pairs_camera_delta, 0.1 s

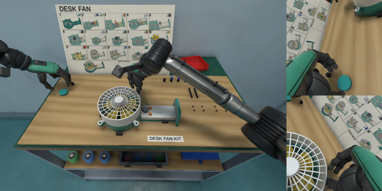R -28 -33 519, 0 66 75, -48 -65 58, 16, tips 15 31 124, 24 63 126, 6 62 125, -10 41 65, -21 39 59. L -380 -45 584, 0 66 75, -87 37 -32, 51, tips 14 -14 125, 23 -80 126, 6 -80 126, -10 -40 66, -22 -39 59. Base. Head 0 40. Camera 469, 0 -66 -75

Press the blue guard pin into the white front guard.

R: position x=-2 y=+0 z=+7 rotation rx=+0.1 ry=+0.0 rz=+0.0 grip=-1 thumb thumb_x=-1 thumb_y=+0 thumb_z=+0 index index_x=+0 index_y=+0 index_z=+0 middle middle_x=+0 middle_y=+0 middle_z=+0 ring ring_x=+0 ring_y=+0 ring_z=+0 little little_x=+1 little_y=+0 little_z=+0 | L: position x=+0 y=+0 z=+0 grip=+1 thumb thumb_x=+0 thumb_y=+0 thumb_z=+0 index index_x=+0 index_y=+0 index_z=+0 middle middle_x=+0 middle_y=+0 middle_z=+0 ring ring_x=+0 ring_y=+0 ring_z=+0 little little_x=+0 little_y=+0 little_z=-1 | base forward=+0 left=+0 turn_left=+0.0
